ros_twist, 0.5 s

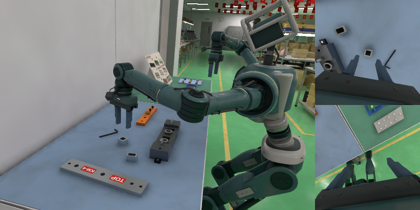R 316 -178 228, 0 0 -100, 0 -100 0, 110. L 474 476 97, 0 1 -100, 99 -16 0, 49. Base. Camera -25 1110 458, 45 -83 -33, -87 -50 5

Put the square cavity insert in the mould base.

right_twist: {linear: {x: 0.000, y: 0.000, z: 0.000}, angular: {x: 0.00, y: 0.00, z: 0.00}}
right_gripper: {position: 0.110}
left_twist: {linear: {x: 0.000, y: 0.000, z: 0.000}, angular: {x: 0.00, y: 0.00, z: 0.00}}
left_gripper: {position: 0.049}
cmd_vel: {linear: {x: 0.003, y: 0.000}, angular: {z: -0.008}}
